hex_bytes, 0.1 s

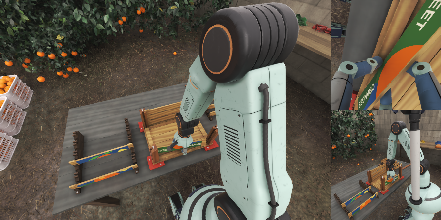R 89 685 275, 1 100 -6, -19 6 98, 13, tips 0 -15 147, 12 7 146, -12 7 147. Base. Head -18 52. Camera 721, 0 79 62, 100 0 0

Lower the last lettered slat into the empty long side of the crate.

800800800800800800E95800800800800800800800800800800800800800800
